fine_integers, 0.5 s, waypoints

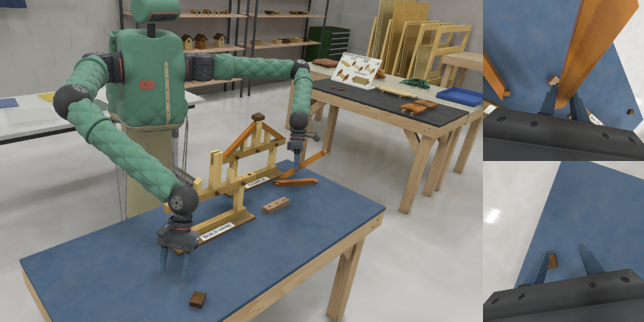R 1059 -144 884, 27 -20 -94, -60 -80 0, 56. L 637 520 918, 35 -12 -93, 75 -57 35, 24. Base. Camera 1867 -348 1651, -81 39 -44, 40 91 8
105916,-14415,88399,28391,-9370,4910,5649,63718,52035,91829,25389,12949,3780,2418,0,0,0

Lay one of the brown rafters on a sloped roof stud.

105930,-14421,88374,28393,-9369,4910,5649,65567,40968,98333,29438,8315,8869,121,0,0,-3
